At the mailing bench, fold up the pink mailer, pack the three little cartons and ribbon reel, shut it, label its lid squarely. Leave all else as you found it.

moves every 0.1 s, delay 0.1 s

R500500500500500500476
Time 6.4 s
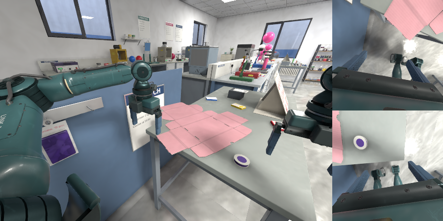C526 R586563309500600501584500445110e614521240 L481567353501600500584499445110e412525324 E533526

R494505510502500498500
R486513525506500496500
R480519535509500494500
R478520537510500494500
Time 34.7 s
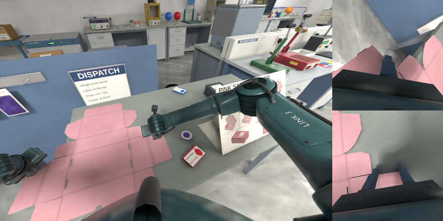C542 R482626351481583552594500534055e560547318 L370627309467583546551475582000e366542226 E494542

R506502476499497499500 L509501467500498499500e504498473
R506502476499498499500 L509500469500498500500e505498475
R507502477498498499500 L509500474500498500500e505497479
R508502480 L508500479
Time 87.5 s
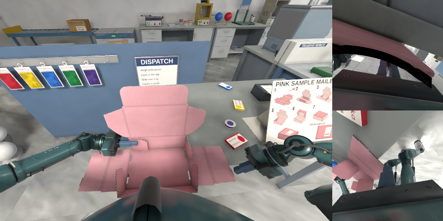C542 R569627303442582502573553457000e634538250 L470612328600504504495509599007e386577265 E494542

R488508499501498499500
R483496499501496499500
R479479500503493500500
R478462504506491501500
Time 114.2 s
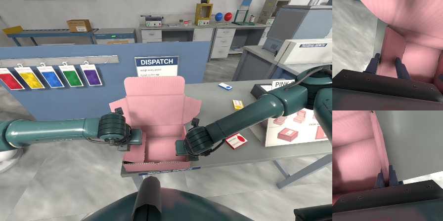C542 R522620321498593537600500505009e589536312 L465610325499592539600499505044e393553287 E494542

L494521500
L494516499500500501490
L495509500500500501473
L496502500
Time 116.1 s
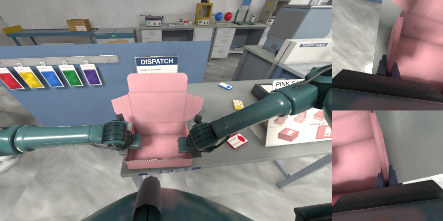C542 R525619323497593537600501507009e594534309 L464620326497593537600501506009e394556286 E494542

R522502523501497499500 L522500517501497499500
R519503520501497499500 L520502515501498499500
R513505515e511505493 L514504511500498499500
R507507507500499498500e506509497 L507506505
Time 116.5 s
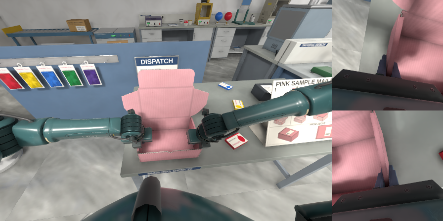C542 R534619333495593537599501511009e602533304 L473620333495593537599501511009e404558293 E494542

R502507502e502508500 L502505501
L501503500
hold
hold
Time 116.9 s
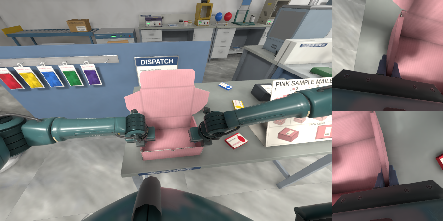C542 R536620335496593537599500512009e604535303 L475621335496593537599500512009e406559294 E494542

R501509500500500500507 L501503500500500500507
R501515500 L501509500
R501519500 L501514500
R501518500 L501517500
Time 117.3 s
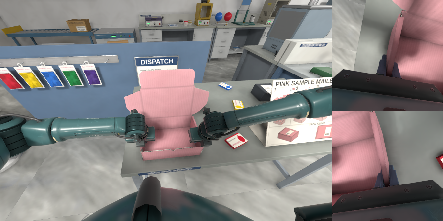C542 R536621336496592538599500511010e604536304 L475622336496593538599500512009e406559294 E494542

R501514500 L500518499
R500513500499499500507 L500518499
R500515500 L500519499499500500507
R500516500 L500519499
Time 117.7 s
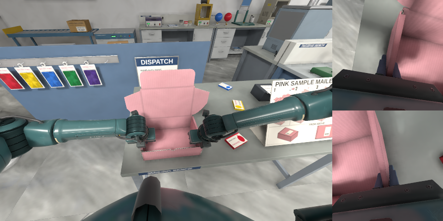C542 R536624336496593537599500512010e603538304 L475623336496593537599500512010e406560295 E494542

R500517500 L500520500
R500518501 L500520500
R500519501 L500521500
L500522500
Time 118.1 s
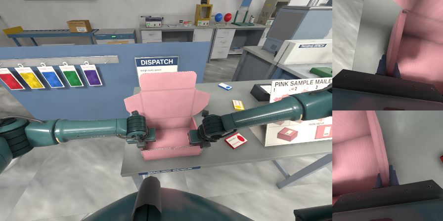C542 R536624336496593537599500511010e603538305 L475624336496593536599500512010e406560295 E494542

R500519501
hold
R500519501
hold
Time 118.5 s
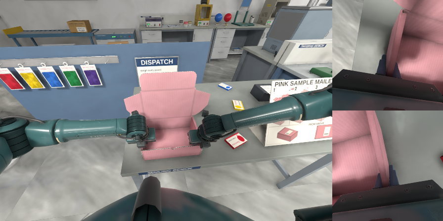C542 R536624336496593536599500511010e603538305 L475624336496593536599500512010e407560295 E494542

hold
R500515501501499500518 L500518500501500501518
R500512501 L500515500
R500508501 L500511501
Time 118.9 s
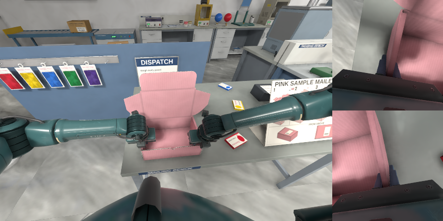C542 R536624336496593535599500512016e603538305 L475624336496593536599500512010e407560295 E494542

R501504502 L500507501
R501500502503501500500 L500504501
R501494502 L500497500
R501475503 L499479495502500501500
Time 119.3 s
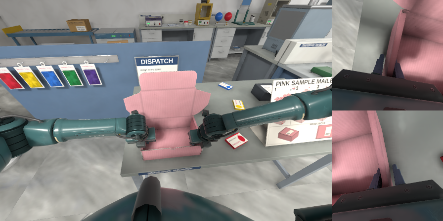C542 R536623335496593535599500512028e603537304 L475623335496593535599499511025e406559294 E494542

R502456504 L499458490503500501500
R502446504502500501500 L499447487
R502450504e509474488 L500450487501501501500
R501470502 L499470492
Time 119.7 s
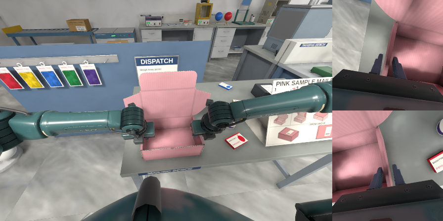C542 R536611336496593537599500512028e607530299 L475611332496592538599500511028e404552294 E494542

R500490500 L499490497
hold
hold
hold
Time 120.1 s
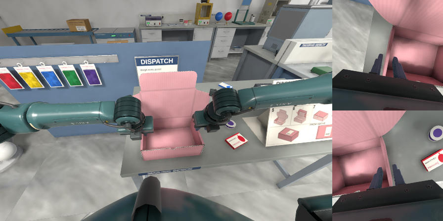C542 R537600336495592538599500512028e609525297 L475600329496592539599501510028e403548294 E494542

hold
R500502501
L500501499
hold
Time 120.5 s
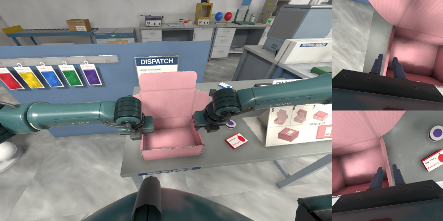C542 R537600337495592538599500512028e609526298 L475601329495592539599501510028e403548294 E494542

hold
hold
R512502499496510503540 L482498490496496498500
R524504499493519506540 L463495480493492496500
R528504498492522506540 L455494476492490496500
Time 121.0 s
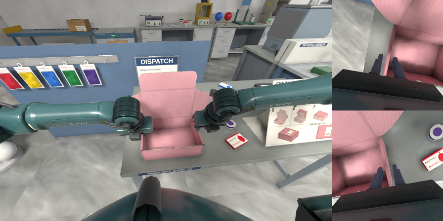C542 R539600336496593536600502506031e610526296 L472600327496593536599500512028e400548293 E494542

R528504498492522505540 L456494475491490497500
R528504499492522505537 L457494476491491497500
R529504499492523505500 L456494476491491497500
R528504499492523504500 L456494476491490497500
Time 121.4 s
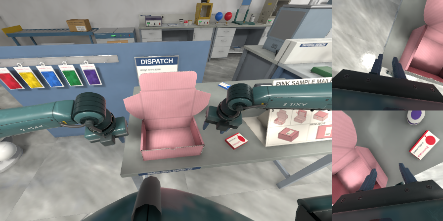C542 R551602336497597526596510473067e617529289 L453597317497597524596497527028e384546278 E494542

R528504499492522503500 L456494476491490497500
R528504499492523503500 L455494475491490498500
R528503499492523502500e507499489 L456493475491490498500
R529503499493523501500 L456493476491490499500
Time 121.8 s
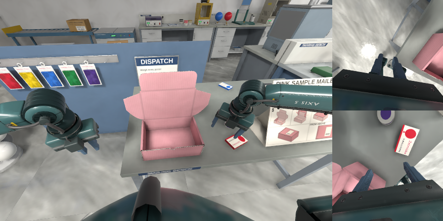C542 R563604335499599515580510441086e622531283 L434595306499599512591496541028e372543259 E494542

R528503500493523501500 L459494478491491499500
R528504499492523501500 L475496486494494499500
R527504499493522500500
R517502499496513499500
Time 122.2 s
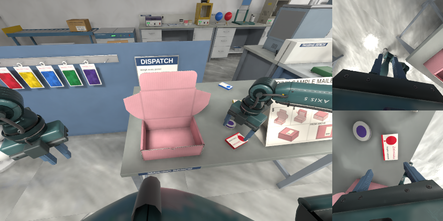C542 R574604335499600505559505419086e624532279 L419592298500600501586499552028e367541242 E494542

hold
R500500500500500500500
R499500501500500500500
L500500500
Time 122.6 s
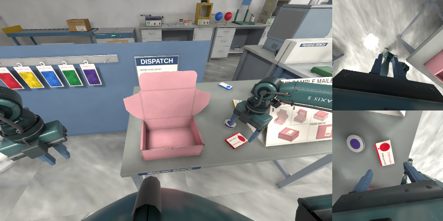C542 R580605335500600500545500411086e625532278 L418592297500600500585500552028e367541242 E494542

R500500500
hold
hold
L500499500
hold
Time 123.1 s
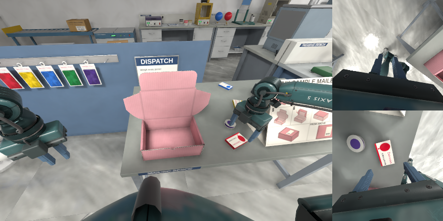C542 R580605335500600500545500411086e625532278 L418592297500600500585500552028e367541242 E494542

hold
hold
R506519503500500500494
R512536506500500500490
R513540506
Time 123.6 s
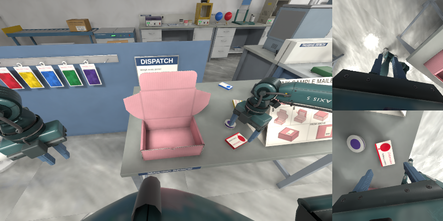C542 R581608336500600500545500411083e625533278 L418591297500600500585500552028e367541243 E494542

R508533504
R504526501
R502520500e497502505
R501512500
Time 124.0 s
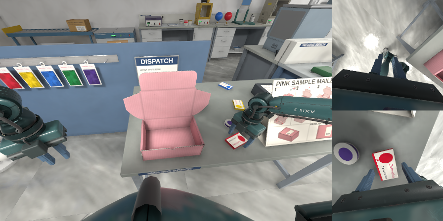C542 R584623337500600500545500411076e623537281 L418591297500600500585500552028e367541242 E494542

hold
hold
R500499500500500500470
hold
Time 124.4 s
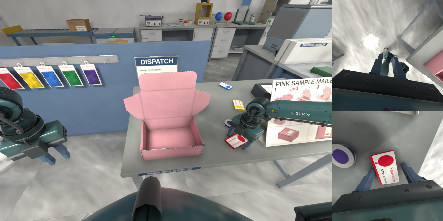C542 R585626337500600500545500411076e623537282 L418592297500600500585500552028e367541242 E494542

hold
hold
hold
hold
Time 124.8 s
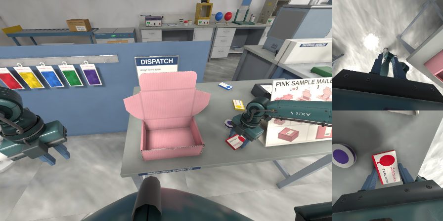C542 R585626337500600500545500411055e623537282 L418592297500600500585500552028e367541242 E494542

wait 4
R500499500
hold
hold
hold
R497481500500499500500
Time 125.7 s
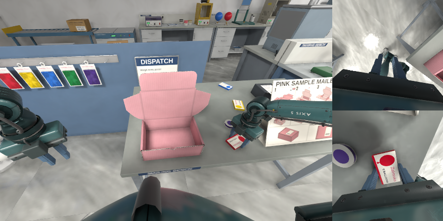C542 R585626337500600500545500411054e623537282 L418592297500600500585500552028e367541242 E494542

R491462500500497500500
R479460498500492500500
R468468497500487500500
R460474497499484500500
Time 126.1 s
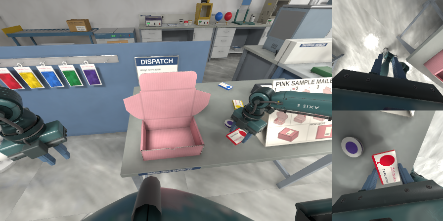C542 R580614337500600500550500413054e624534281 L418592297500600500585500552028e367541243 E494542

R456476496499483500500e485485520
R454477495500482500500
R454478495500482501500
R454481495499482501500
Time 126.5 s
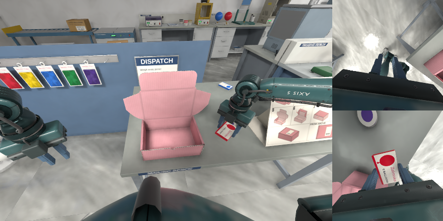C542 R562602335501600500570500428054e618528288 L418591297500600500585500552028e367541242 E494542

R452484495500482500500
R451487495500482500500
R451490495500482501500e468491525
R450492496500482501500e463490525
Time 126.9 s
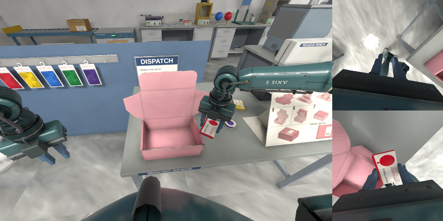C542 R542595333501600500586499450054e607524299 L418591297500600500585500552028e367541242 E494542

R450494498500483501500
R449496500500483500500
R449497502500482500500
R451502506500482501500
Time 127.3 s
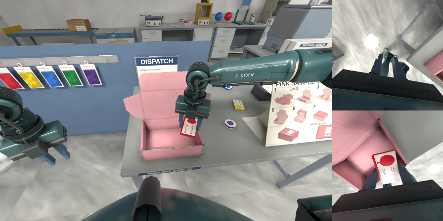C542 R520593332501600500597499474054e589522310 L418592297500600500585500552028e367541242 E494542

R453507510500482501500
R454512513500482501500e455508512
R457514515500484501500
R474510510501490500500
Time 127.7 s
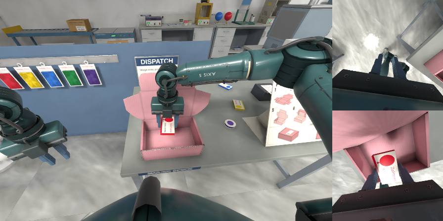C542 R501594334501600499600499498054e569525316 L418592297500600500585500552028e367541242 E494542

R492504504
hold
L500500500
hold
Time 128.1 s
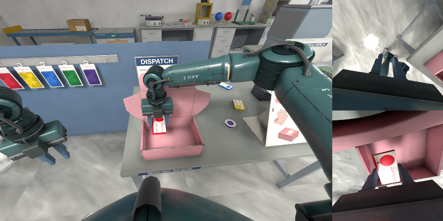C542 R492598338501600500599499510054e562526318 L418592297500600500585500552028e367541242 E494542

R500500500
R500510500
R500529500
R500542500
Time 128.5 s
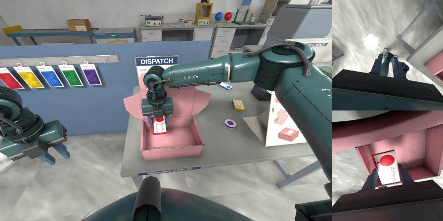C542 R492599338500600500599500510054e562527318 L418592297500600500585500552028e367541242 E494542

R501544500
R501538500
R500530500
R500523500
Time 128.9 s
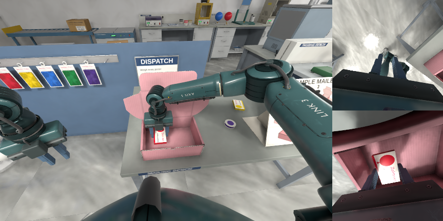C542 R492615338501600500599499510054e560537319 L418592297500600500585500552028e367541242 E494542

R500518499
R500511500
R500505500
hold
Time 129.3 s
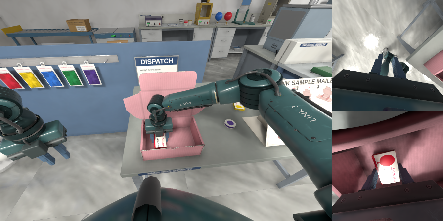C542 R492625338501600500600499510054e559542319 L418592297500600500585500552028e367541242 E494542

hold
R500501500499500501514
hold
hold
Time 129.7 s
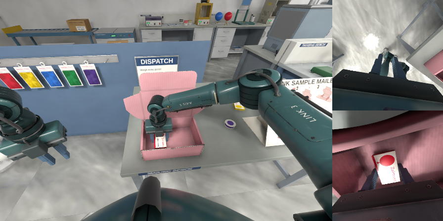C542 R492625338500600500599500510060e559542319 L418592297500600500585500552028e367541242 E494542

hold
R500488500
R500467500
R501452501
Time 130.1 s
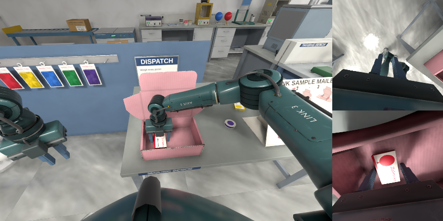C542 R492624338500600500600500510068e560541319 L418592297500600500585500552028e367541242 E494542

R501450500500501499500e506469498
R508457501500502499518
R520469501501505499500
R534483501502508498500
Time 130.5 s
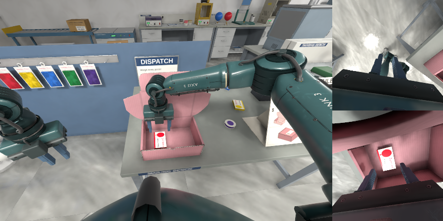C542 R493605338500600500600500509068e563529318 L418592297500600500585500552028e367541242 E494542

R545493502503510498500
R551498503503512498500
R553499504503512498500
R552499504503512497500e539494484
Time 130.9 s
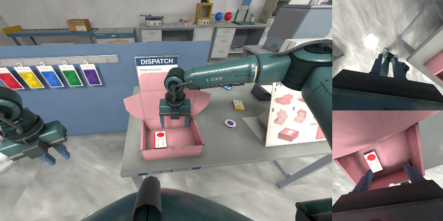C542 R511599339503600504600498494086e579525314 L418592297500600500585500552028e367541242 E494542

R552499503503512497500e539494481
R552499502504512498500e537496479
R552500501504512498500
R551500501504512498500
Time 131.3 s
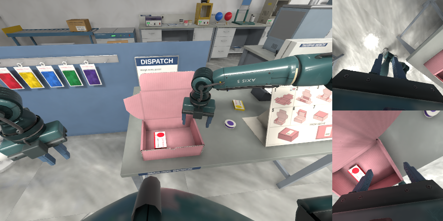C542 R531598340506599508597496478086e596523306 L418592297501600500585500552028e367541242 E494542

R551501500504512498500
R551502504504512499500
R548504510504512499500
R544507519504512499500
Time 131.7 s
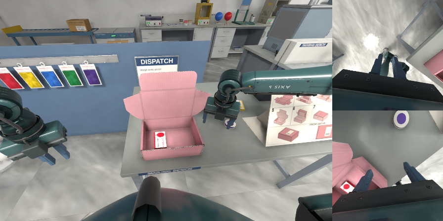C542 R554599341510599513592496461086e612525295 L418592297500600500585500552028e367541242 E494542

R541511526505512498500e508505492
R540513531505512498500e503503497
R539512533505512499500
R530509526504509499500
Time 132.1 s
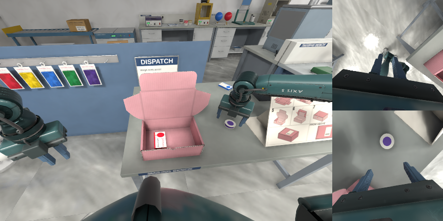C542 R575603352515597518582498443086e616528290 L418592297500600500585500552028e367541242 E494542

R514504513
R502501503501501500500
hold
hold
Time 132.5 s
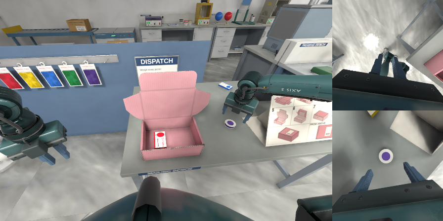C542 R582605358517597520577500436086e616529290 L418592297500600500585500552028e367541242 E494542

R506517508500500500494
R512534515500500500490
R513538515
R510532512
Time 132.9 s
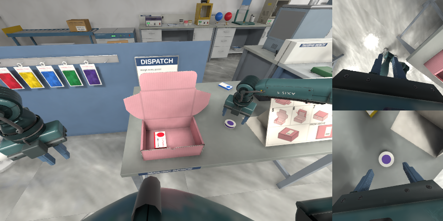C542 R585612362517597519577500436077e615532293 L418592297500600500585500552028e367541242 E494542

R507526508
R504520505
R502511502
hold
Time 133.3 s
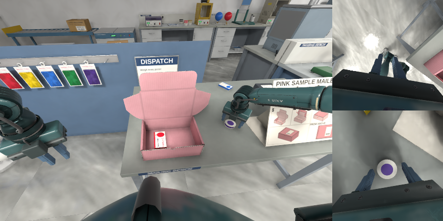C542 R588624365517597519577500436076e612537296 L418592297500600500585500552028e367541242 E494542

R500500500
R500500500500500500470
hold
hold
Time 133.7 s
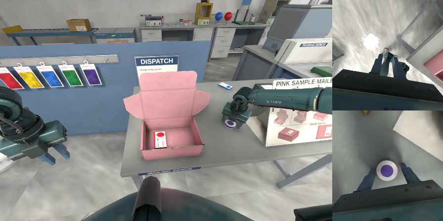C542 R588625366517597520577500436071e612538296 L418592297500600500585500552028e367541242 E494542

hold
hold
hold
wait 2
R497480497500499500500
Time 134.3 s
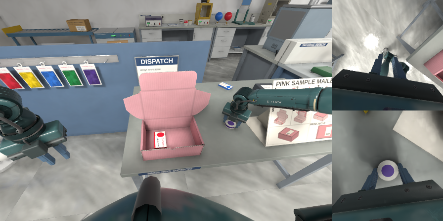C542 R588625366517597520577500436055e611538296 L418592297500600500585500552028e367541242 E494542

R493461493500497500500e508481491
R483459483500494500500
R473470472499492500500
R467478466499490501500
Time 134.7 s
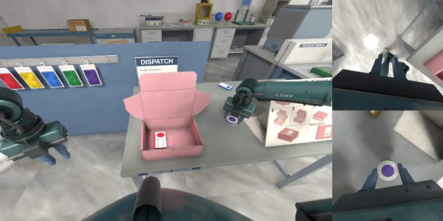C542 R585613362516597521580500440055e615532293 L418592297500600500585500552028e367541242 E494542

R464480464499489501500
R460481468499488500500
R456482475499488500500
R451483482498488501500e484487516
